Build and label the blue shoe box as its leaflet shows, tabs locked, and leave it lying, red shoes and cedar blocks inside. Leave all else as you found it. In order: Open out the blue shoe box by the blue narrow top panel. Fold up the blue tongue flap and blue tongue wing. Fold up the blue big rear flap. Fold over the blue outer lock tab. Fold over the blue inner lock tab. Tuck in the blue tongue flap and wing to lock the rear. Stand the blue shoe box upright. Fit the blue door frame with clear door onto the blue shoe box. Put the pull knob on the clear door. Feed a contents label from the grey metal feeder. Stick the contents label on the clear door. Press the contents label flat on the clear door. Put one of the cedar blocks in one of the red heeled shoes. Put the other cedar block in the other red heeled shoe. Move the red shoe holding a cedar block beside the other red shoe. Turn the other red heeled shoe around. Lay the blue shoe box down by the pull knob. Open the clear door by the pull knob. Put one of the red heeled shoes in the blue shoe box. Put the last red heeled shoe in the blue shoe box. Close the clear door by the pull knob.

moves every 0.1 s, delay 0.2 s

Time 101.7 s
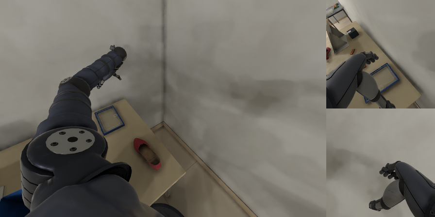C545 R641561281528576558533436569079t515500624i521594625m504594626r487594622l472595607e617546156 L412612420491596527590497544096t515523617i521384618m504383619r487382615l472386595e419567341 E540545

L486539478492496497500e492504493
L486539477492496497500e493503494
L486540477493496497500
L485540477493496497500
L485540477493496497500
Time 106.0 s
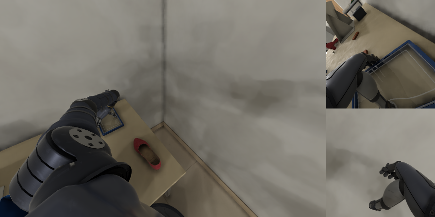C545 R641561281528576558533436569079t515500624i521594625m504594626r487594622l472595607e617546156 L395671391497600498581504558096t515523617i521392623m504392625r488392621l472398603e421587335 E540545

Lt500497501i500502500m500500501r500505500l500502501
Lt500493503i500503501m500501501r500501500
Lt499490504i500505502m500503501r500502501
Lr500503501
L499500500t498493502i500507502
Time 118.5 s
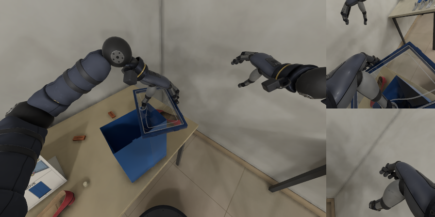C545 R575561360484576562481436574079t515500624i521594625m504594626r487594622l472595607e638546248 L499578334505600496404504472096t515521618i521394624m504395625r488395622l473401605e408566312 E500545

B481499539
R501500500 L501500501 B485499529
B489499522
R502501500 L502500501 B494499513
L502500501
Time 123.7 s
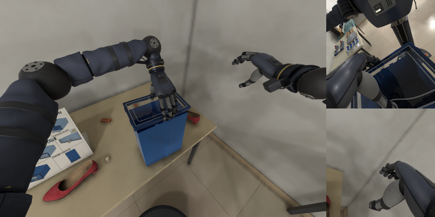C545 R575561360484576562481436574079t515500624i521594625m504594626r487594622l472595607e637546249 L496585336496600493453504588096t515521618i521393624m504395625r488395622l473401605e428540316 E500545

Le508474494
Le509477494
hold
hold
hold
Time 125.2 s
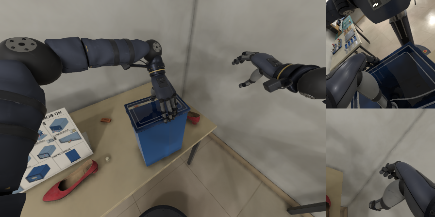C545 R575560360484576562481436574079t515500624i521594625m504594626r487594622l472595607e637546249 L497589337496600497453500588096t515521618i521394624m504395625r488395622l473401605e431529313 E500545

L500505499e498508502
L500504499e498508502
L500503500e498509502
L500503500e499505501
L500503500499500499500
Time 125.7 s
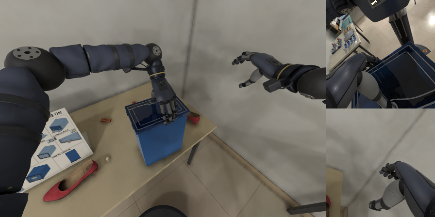C545 R575561360484576562481436574079t515500624i521594625m504594626r487594622l472595607e637546249 L497592336496600497453500588096t515521618i522394624m504395626r488395622l473401605e430534314 E500545

L500502501498500499500
L499502501497500499500e500510502
L499502501497500499500e499512502
L499501501497500498500e499511502
hold
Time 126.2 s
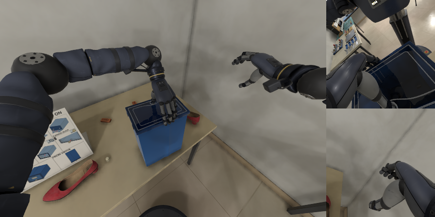C545 R575561360484576562481435574079t515500624i521594625m504594626r487594622l472595607e637547249 L497593337497600494453504588096t515521618i522393624m504395626r488395622l473401605e429537315 E500545

hold
hold
L500500501500492500500
L501501503500484500500e485505498
L500501503500481500500
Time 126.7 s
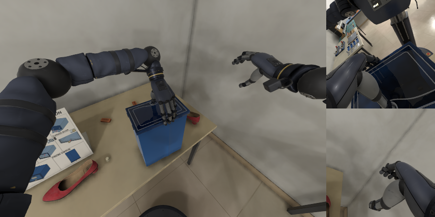C545 R575560360484576562481435574079t515500624i521594625m504594626r487594622l472595607e637546249 L497593337499600491453507588096t515521618i522393624m504395626r488395622l473401605e429540316 E500545

L500500503500481500500
L500500503500481500500t500495501i499506502r500503501
L501500503500482500500
L500500504500482500500
L499500504500481500500
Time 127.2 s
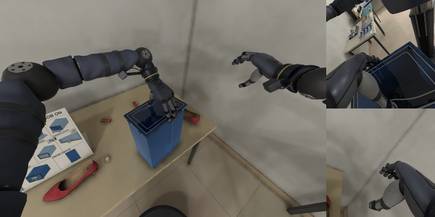C545 R575561360484576562481436574079t515500624i521594625m504594626r487594622l472595607e637546249 L497593338501600491427507567096t515521618i522393624m504395626r488395622l473401605e420541314 E500545

L499500503500481500500
L499500503500482500500
L500500504501482500500
L500500504501481500500e487490492
L499500504500481500500e489488492
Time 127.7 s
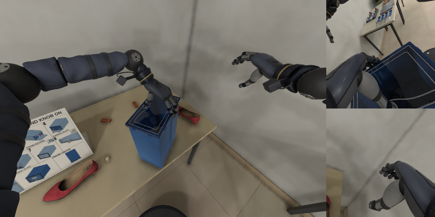C545 R575561360484576562481436574079t515500624i521594625m504594626r487594622l472595607e637547249 L497593340504600492408507538096t515521618i521393624m504395626r488395622l473401605e411540310 E500545

L498500504500482500500
L499500504500482500500
L499500504500482501500
L499500504500482501500
L498500504500481500500e497480492
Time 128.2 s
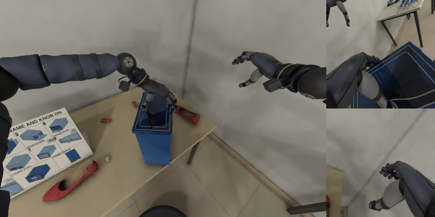C545 R575560360484576562481435574079t515500624i521594625m504594626r487594622l472595607e637546249 L497593343507600494400507503096t515521618i521393624m504395626r488395622l473401605e405535306 E500545

L498500504500481500500
L498500503500482500500
L498500503500482500500
L498500504500482501500
L498500503500484501500
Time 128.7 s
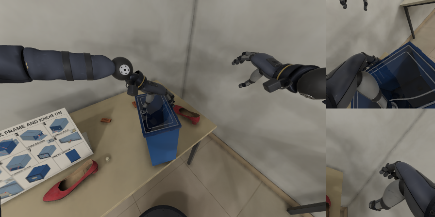C545 R575561360484576562481435574079t515500624i521594625m504594626r487594622l472595607e637547249 L496593345509600497406507468096t515521618i521393624m504395626r488395622l473401605e404525302 E500545

L498500502500486501500e513476493
L498500502500490500500
L499500502500493500500e507491497
L499500501
hold
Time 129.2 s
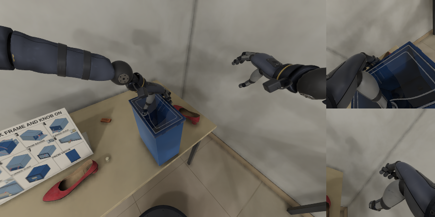C545 R575561360484576562481435574079t515500624i521594625m504594626r487594622l472595607e637547249 L495593347509600500418507443096t515521618i521394624m504395626r488395622l473401605e409512298 E500545

hold
Lt497496501i500505501m501503500r500501500
Lt500499501i500502501m500501500l500499500
Lt500501500i500499500m500499500r500499500
L500500500t501502499i500497499m500498499r500498499l500498499
Lt503501499m500498499
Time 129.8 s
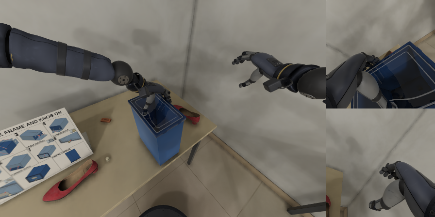C545 R575560360484576562481435574079t515500624i521594625m504594626r487594622l472595607e637546249 L495593347509600500420507441096t515522618i521394624m504395626r488395622l473401605e410510297 E500545

Lt500501499
Lt499500500
hold
L500498500
L500495500e494505501
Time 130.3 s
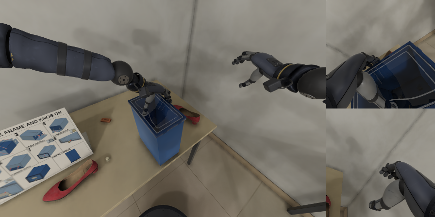C545 R575560360484576562481436574079t515500624i521594625m504594626r487594622l472595607e637546249 L495593347508600500420507441096t516525616i522391623m504393625r488393621l473399604e410510297 E500545

L500493500e492506500
L499491500i500499499m500499500r500499500
L498489499t500498501i500496497m500495497r500494497l500494496
L492493493501499504500t502496502i500495497m500494497r500494497l500492495e494495493
L487498488502499507500t502496502i500495497e494493491
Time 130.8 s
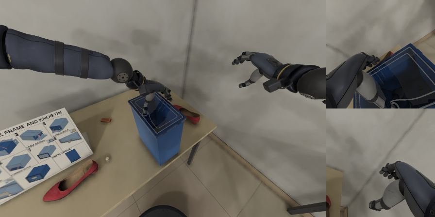C545 R575561360484576562481436574079t515500624i521594625m504594626r487594622l472595607e637546249 L495591347508600500420507441096t515524617i522391623m504393625r488393621l473399604e408512297 E500545

L490499491501500505500i500496497r500498499
Li500496497l499496497
Li500496497
Lt499500500i500496497
Lt498500500i500496497
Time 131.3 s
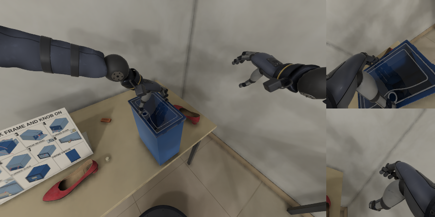C545 R575560360484576562481435574079t515500624i521594625m504594626r487594622l472595607e637546249 L491588344502600501420502440096t517520619i521391623m504387622r488387618l472391599e405510295 E500545

L500500499i500496497
L501502500i500496497
L502506502i500496497e500506505
L502509502500500499500i500496497e498510506
L501510501i500496497e498510505
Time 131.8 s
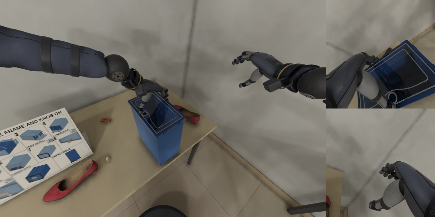C545 R575560360484576562481435574079t515500624i521594625m504594626r487594622l472595607e637546249 L491589344502600501420502440096t515520619i521391623m504387622r488386618l472391599e405510295 E500545

L500511500e498509505
L499515499i501496496e499510506
L499519500i501495496e499512507
L499522500t500497501i501496496m500501501e499513507
L498523501t501497501i500499499e500513507
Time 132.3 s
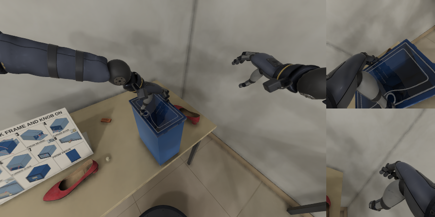C545 R575560360484576563481435574079t515500624i521594625m504594626r487594622l472595607e638547250 L492592345504600503420505440096t515521618i521389622m504386621r488386618l472390599e404515298 E500545

Lt501495502i500499499m501498500
L497522500498501501500t501488505i499503502m501500501
Lt501479506i499507503m501503502
L497518501t501469507i499512504m501505502l500499499
L497511500t501470507
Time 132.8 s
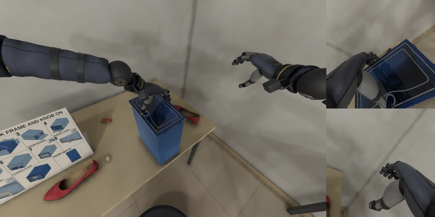C545 R575560360484576563481435574079t515500624i521594625m504594626r487594622l472595607e637547250 L493592346503600503420505441096t514523618i521386619m503387619r488386618l472390598e404517299 E500545

L498504501t501472507i500507502
L499497502
L499488502i500503501m500503501r500503502l499501500
L499480500t501517496i501492498m500496501r500501501l499499499e496493493
L499481498t501525493i501490497m500495500r500499500l499496497
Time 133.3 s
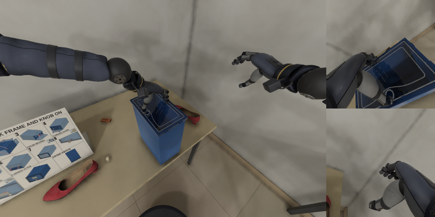C545 R575561360484576562481435574079t515500624i521594625m504594626r487594622l472595607e637546249 L492590344501600501419502441094t514503624i520397623m504391621r488386618l473392599e403517297 E500545

L500490498t500520494r500498499l499494496
L500498500t500506497i500497499l500496497
Ll500498498
hold
hold
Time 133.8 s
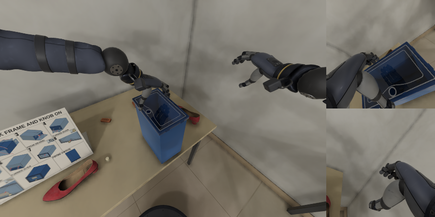C545 R575560360484576562481435574079t515500624i521594625m504594626r487594622l472595607e637546249 L492584344503600502419503441096t515519619i521388620m504387621r488386618l472389598e401515295 E500545

hold
hold
E504500
E524500
E552500
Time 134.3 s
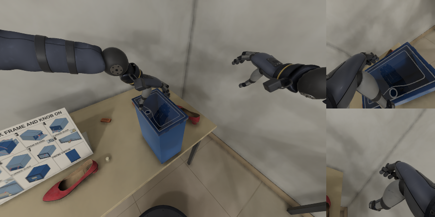C545 R575560360484576562481435574079t515500624i521594625m504594626r487594622l472595607e637546249 L492584344503600502419503441096t515519619i521387620m504387621r488386618l472389597e401515295 E500545

E576500
E581500
E562500
hold
hold
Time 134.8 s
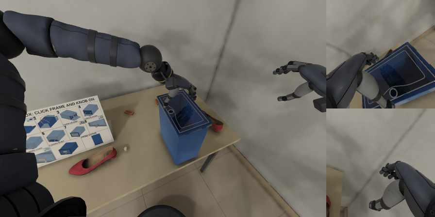C545 R607560335501576564501435576079t515500624i521594625m504594626r487594622l472595607e637546211 L522584343503600501406503465096t515519619i521387620m504387621r488386618l472389597e422515319 E516545

hold
hold
hold
hold
L496500500500501500500r500502501l500502502
L478500502500506500500t500492505i500508505m500509504r500510504l500508506
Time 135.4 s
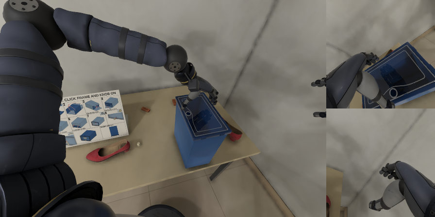C545 R619561321509576564510436576079t515500624i521594625m504594626r487594622l472595607e634546195 L536584339503600501403503476096t515519619i521387620m504387621r488386618l472389597e434515328 E523545

L459500503500511501500t500490505i500511505m500512504r500513503l500510507
L449500504500513500500t500489504i500514504m500511503r500512502l500510506e450525493
L448500504500513500500t500489502i500513502m500511501r500512500l500508504e452525489
L449500503499514501500i500507499m500512500r500513500l501509504e455526486
L451502503499514501500t500497500i500505498m500512500r500513500l501509504e460525484
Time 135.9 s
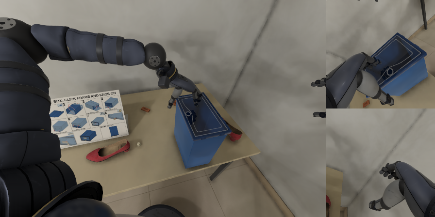C545 R619561321509576564510435576079t515500624i521594625m504594626r487594622l472595607e634547194 L518584340503600501400503492092t515508624i521403627m504399625r488400621l472400605e418523326 E523545

L452506503500514501500t500499500i500507499m500512500r500513500l500507503e465524483
L453513504500514501500t500491500i500511500m500512500r500512500l500510501e471523484
L456522504500514501500t500488500i500512500m500512500r500512500l500511500e476521485
L460530503500514501500t500489500i500512500m500511500r500505500l500510499e482520488
L468537502500514501500t500489500i500505500m500505500r500504500l500503500e488517492
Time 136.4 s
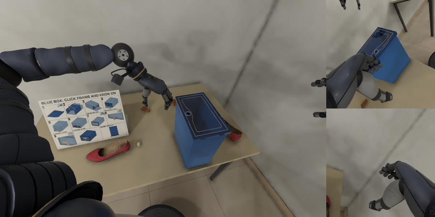C545 R619561321509576564510435576079t515500624i521594625m504594626r487594622l472595607e634547195 L491588342502600500402502519065t515498625i521417626m504419625r488421621l473416610e397537318 E523545

L476542502500514501500t500489500i500505500m500503500l500504500
L482546502500514501500t500489500i500503500
L484548502500513501500t501490499i500508499m500504499
L485548501500513501500t500498500i500501500m500501500
L486548501500514500500t500490498i500505499m500503499e510510510
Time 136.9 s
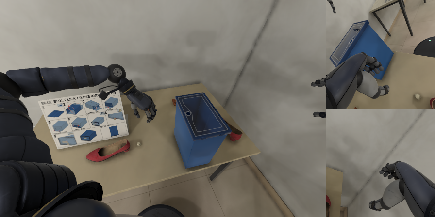C545 R619561321509576564510435576079t515500624i521594625m504594626r487594622l472595607e634546195 L476611343501600499410501544039t515481624i521427625m504427625r488427621l473425609e391546314 E523545

L486548501501514500500t499501500i500498500m500499500e511510511
L486547501501514500500e511513512
L486547501500514500500e513514511
L485548501501513501500
L485548501501513501500
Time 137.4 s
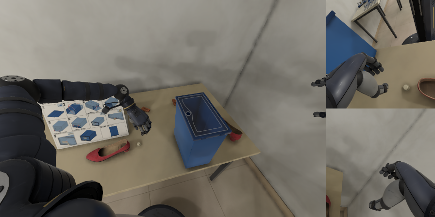C545 R619560321509576564510435576079t515500624i521594625m504594626r487594622l472595607e634546195 L468637344501600499425501566034t515478624i521429625m504428625r488427621l473425609e396553320 E523545

L487544501501513500500
L492527501501508500500
hold
hold
L500499499500500500500
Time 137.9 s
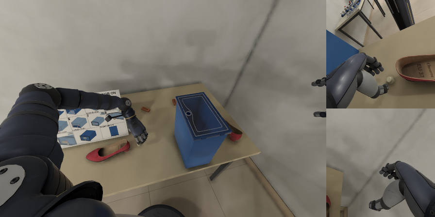C545 R619560321509576564510436576079t515500624i521594625m504594626r487594622l472595607e634546194 L462658344500600500439500579035t514479624i521428625m504428625r488427621l473425609e403563324 E523545

hold
L501503500
L503516498
L504529497e513513506
L503526498e513511506
